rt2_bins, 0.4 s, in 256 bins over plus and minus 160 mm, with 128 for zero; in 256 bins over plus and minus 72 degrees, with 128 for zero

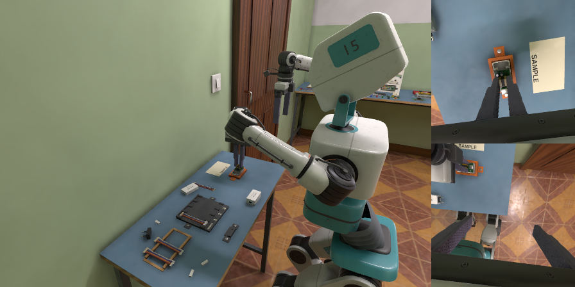R 340 -197 270, 0 0 -100, 0 -100 0, 128. L 472 -31 52, 0 -1 -100, 100 3 0, 15. Base. Camera 27 874 635, 49 -76 -42, -85 -53 -1

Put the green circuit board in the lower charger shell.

0 128 128 128 128 128 128 0 129 128 124 128 128 128 237 128 128 128
